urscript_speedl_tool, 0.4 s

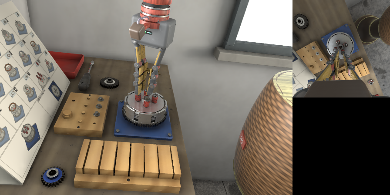R 34 302 517, 0 100 0, 91 0 -40, 16. Base. Camera 1256, 6 55 84, 99 -12 0

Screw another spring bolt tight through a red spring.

speedl(in_tool([-0.018, -0.052, -0.005, -0.01, 0.02, -2.02]), a=5)
rq_move(225)
set_base([0.000, 0.000, 0.000])
